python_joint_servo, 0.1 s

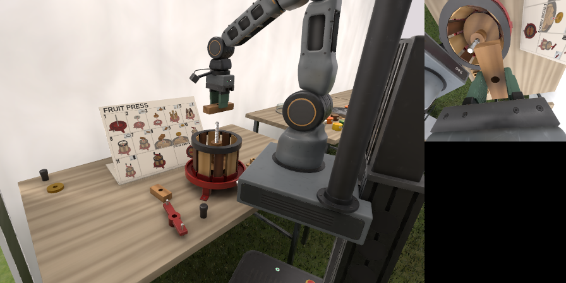R joints 9 -3 128 0 55 -77, 370 -47 297, 0 -1 -100, 93 -36 0, 35. Torso joints 519. Base. Camera -19 717 500, 44 -81 -38, -87 -49 3
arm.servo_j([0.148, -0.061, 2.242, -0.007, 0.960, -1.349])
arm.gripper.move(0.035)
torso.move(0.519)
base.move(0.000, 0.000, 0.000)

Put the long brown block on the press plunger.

arm.servo_j([0.025, -0.116, 2.323, 0.000, 0.940, -1.245])
arm.gripper.move(0.026)
